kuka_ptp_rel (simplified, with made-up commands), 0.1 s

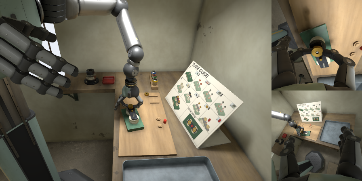R joints 95 58 -55 137 -64 11 -138, 439 -46 572, 35 71 -61, 82 -55 -17, 126, tips 0 -75 145, 23 74 147, 0 74 147, -23 74 147. L joints 75 80 -116 116 -53 -18 -39, 325 417 75, 0 -1 -100, 93 36 0, 23, tips 0 23 129, 23 -78 145, 0 -18 130, -23 -78 145. Torso joints 924. Base. Camera 707 -227 695, -40 73 -56, 87 49 3

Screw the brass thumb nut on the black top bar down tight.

L: PTP_REL {A1 -0.07, A2 -0.03, A3 0.03, A4 0.05, A5 0.03, A6 -0.25, A7 0.59}
L: GRIP(21.9)
